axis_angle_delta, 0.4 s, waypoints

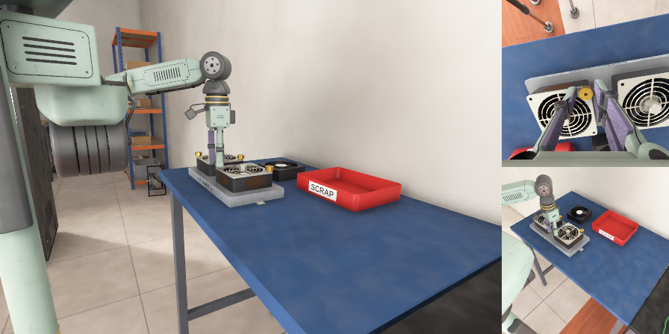R 554 64 91, 0 0 -100, 43 90 0, 29. Base. Camera 95 -542 255, 68 70 -24, 72 -69 1

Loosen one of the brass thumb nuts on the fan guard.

position: 0.0 0.0 0.0; rotation: 0.07 0.02 -1.00 0.8; gripper: 1.3
base: 0.0 0.0 0.0
